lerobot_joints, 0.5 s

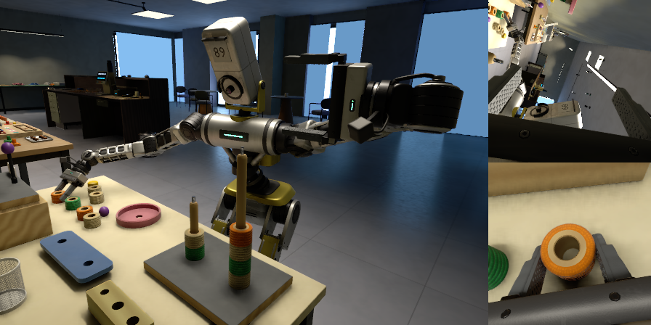R joints 156 117 -146 50 -67 53 -70, 340 -726 23, 77 -2 -64, -2 -100 1, 54. L joints -55 129 51 39 26 108 -161, 479 343 499, -1 -100 2, 14 2 99, 110. Torso joints 280. Base. Camera 972 534 533, -83 -47 -28, -50 87 2
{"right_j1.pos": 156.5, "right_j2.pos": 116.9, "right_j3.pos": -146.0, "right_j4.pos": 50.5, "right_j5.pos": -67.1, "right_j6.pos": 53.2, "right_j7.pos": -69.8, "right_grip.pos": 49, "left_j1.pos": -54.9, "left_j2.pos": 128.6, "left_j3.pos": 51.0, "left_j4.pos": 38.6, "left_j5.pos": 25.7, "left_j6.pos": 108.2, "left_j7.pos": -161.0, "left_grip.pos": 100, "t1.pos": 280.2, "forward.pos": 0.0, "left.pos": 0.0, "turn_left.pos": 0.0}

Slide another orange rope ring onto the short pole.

{"right_j1.pos": 142.8, "right_j2.pos": 116.5, "right_j3.pos": -134.4, "right_j4.pos": 63.4, "right_j5.pos": -68.2, "right_j6.pos": 54.2, "right_j7.pos": -62.3, "right_grip.pos": 40, "left_j1.pos": -54.9, "left_j2.pos": 128.6, "left_j3.pos": 51.0, "left_j4.pos": 38.6, "left_j5.pos": 25.7, "left_j6.pos": 108.2, "left_j7.pos": -161.0, "left_grip.pos": 100, "t1.pos": 280.2, "forward.pos": 0.0, "left.pos": 0.0, "turn_left.pos": 0.0}
